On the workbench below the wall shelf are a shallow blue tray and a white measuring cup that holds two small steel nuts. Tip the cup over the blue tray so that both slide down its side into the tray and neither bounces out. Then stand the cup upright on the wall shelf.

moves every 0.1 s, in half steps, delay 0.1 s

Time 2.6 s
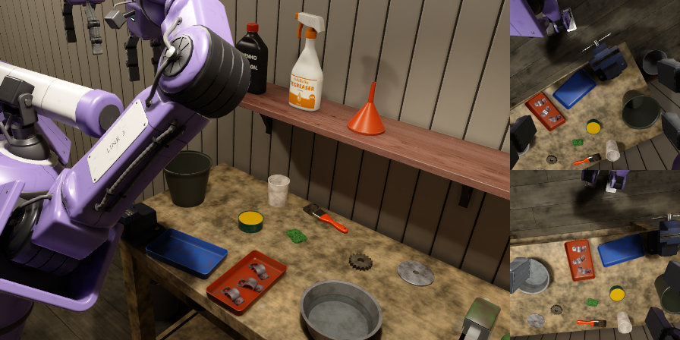C529 R455575464500600500448500586128e485544391 L403571522500600500448500586128e330551515

hold
L506508502497496497500e499510515
L515520506495492490500e496528539
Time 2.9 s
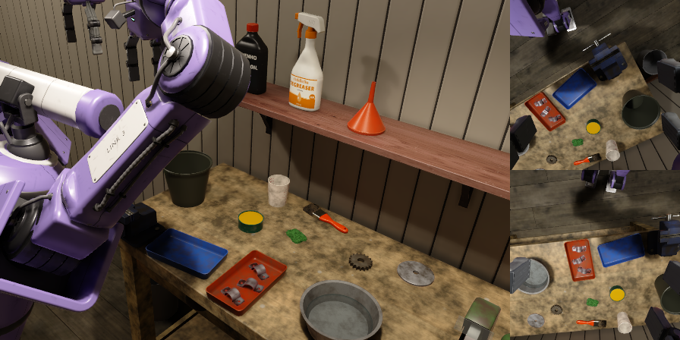C529 R455575464500600500448500586128e485544391 L403571522500600500448500586128e330551515

L526536512491488484500e494548562
L532546518487482478500e489560566
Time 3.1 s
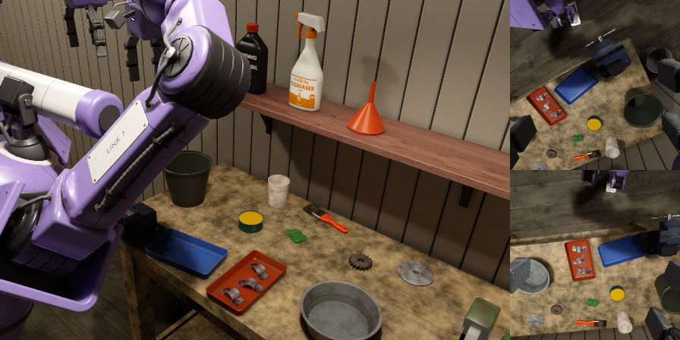C529 R455575464500600500448500586128e485544391 L405574523505600497445505583128e330554518

L541556521482476474500e484568562
L547564522476472472500e478572554
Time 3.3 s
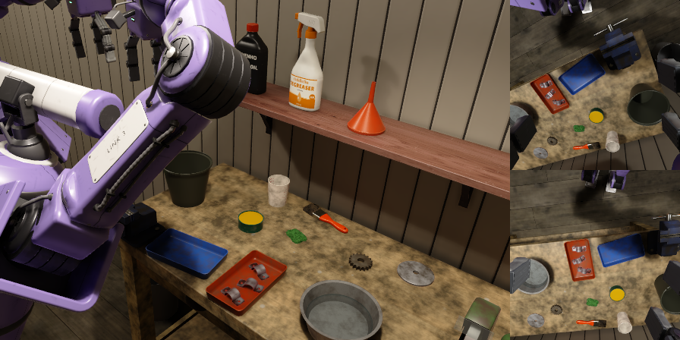C529 R455575464500600500448500586128e485544391 L409580525515599492439515578128e328561526

L550566520474470471500e472564535
L552566521474470473500
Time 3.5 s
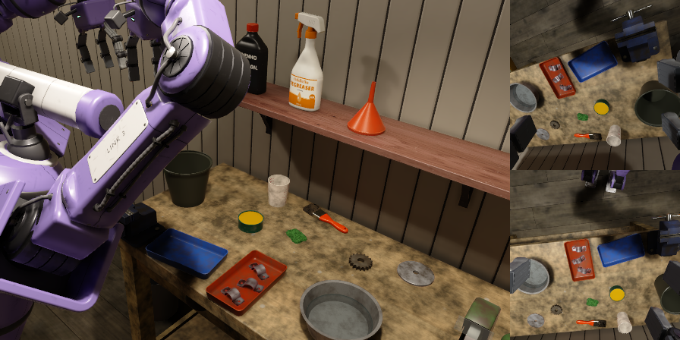C529 R455575464500600500448500586128e485544391 L415587528526595485433529569128e326568532

L551566523470472476500
L551566525468470478500
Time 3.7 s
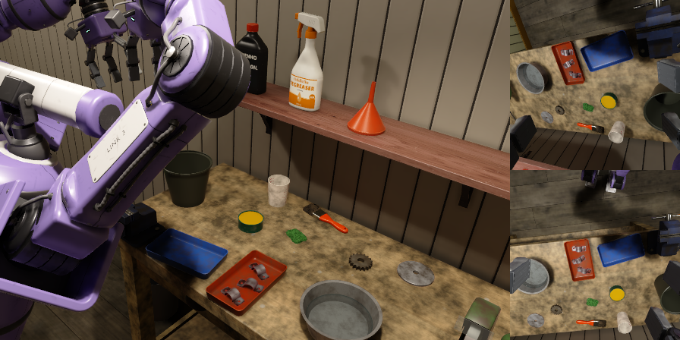C529 R455575464500600500448500586128e485544391 L421595530537590478430543557128e322574533

L554568528466468477500
L559574530461466477500
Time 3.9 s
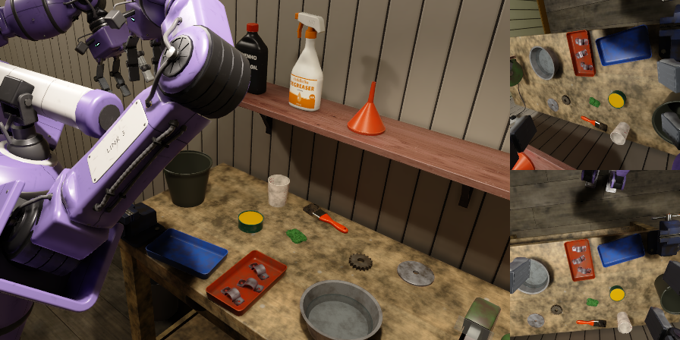C529 R455575464500600500448500586128e485544391 L426602532547583471428555543128e319575531

L564580534458464482500
L567584537454462485500
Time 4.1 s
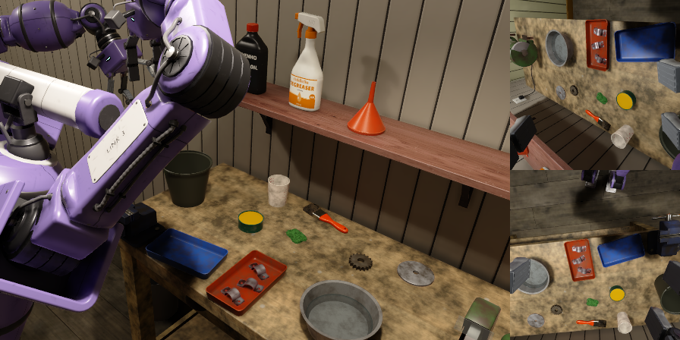C529 R455575464500600500448500586128e485544391 L432608534555576467429564529128e318576531

L570584541452460487500
L570584541450460490500e534516540
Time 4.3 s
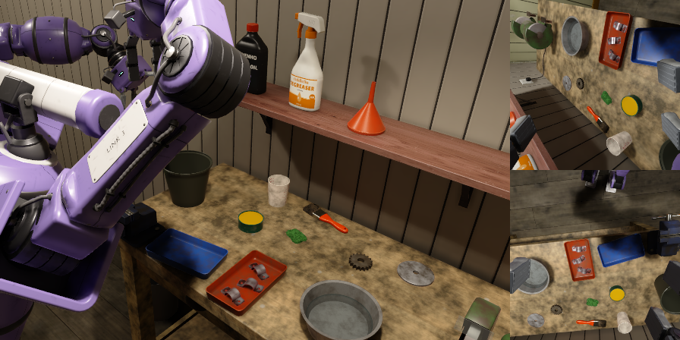C529 R455575464500600500448500586128e485544391 L441620539566564461431572501128e320578534

L570584543451462495500e544522548
L571586543452460497500
